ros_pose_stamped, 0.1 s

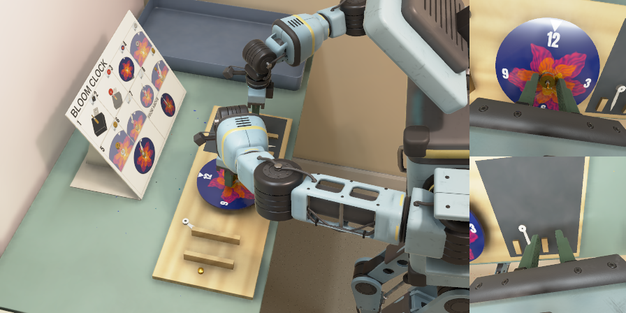R 483 -291 885, 0 0 -100, 15 -99 0, 29. L 500 -63 864, 0 0 -100, -11 -99 0, 33. Base. Camera 301 901 2031, 13 -66 -74, -97 -23 3
right_pose: {position: {x: 0.4833, y: -0.2914, z: 0.8852}, orientation: {x: 0.997, y: 0.077, z: -0.001, w: 0.000}}
right_gripper: {position: 0.0285}
left_pose: {position: {x: 0.4999, y: -0.0634, z: 0.8637}, orientation: {x: -0.998, y: 0.056, z: 0.000, w: 0.001}}
left_gripper: {position: 0.0328}
base: {forward: 0.0000, left: 0.0000, turn_left: 0.000}

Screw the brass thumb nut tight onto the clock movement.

right_pose: {position: {x: 0.4833, y: -0.2911, z: 0.8853}, orientation: {x: 0.997, y: 0.077, z: -0.001, w: 0.000}}
left_pose: {position: {x: 0.5000, y: -0.0624, z: 0.8637}, orientation: {x: -0.985, y: -0.175, z: 0.000, w: 0.001}}
base: {forward: 0.0000, left: -0.0002, turn_left: 0.000}
